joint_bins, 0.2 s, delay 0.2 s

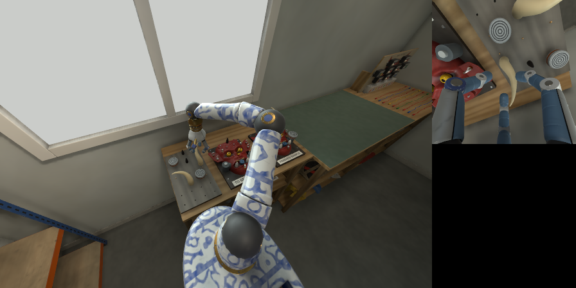R joints -123 -59 -101 98 -60 77 7, 531 -70 1007, 0 0 -100, 89 46 0, 47, tips 0 -32 146, 27 16 146, -27 16 147. Torso joints 587. Base. Camera 10 112 1612, 60 -34 -72, -49 -87 0

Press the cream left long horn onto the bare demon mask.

126 121 119 133 120 119 131 86 128 128 128 128 128 128 128 128 128 128 128 128 128
